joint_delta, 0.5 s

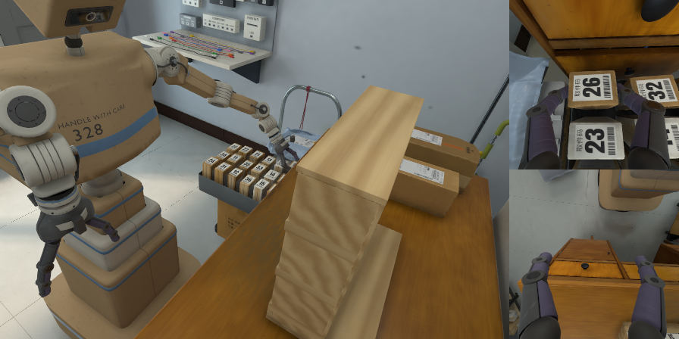R joints 125 42 -105 121 -84 23 76, 349 -278 407, 0 0 -100, 0 100 0, 126, tips 0 -74 146, 0 74 147. L joints 19 53 -3 36 -43 7 119, 436 658 132, 69 0 -72, 0 -100 0, 61, tips 0 38 146, 0 -40 146. Torso joints 360. Base. Camera 787 -456 915, -36 73 -58, 86 50 8

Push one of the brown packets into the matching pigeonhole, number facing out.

R499500499499500499499500t500500500i500500500 L297584746834384371690485t500466489i500548483 B500500500
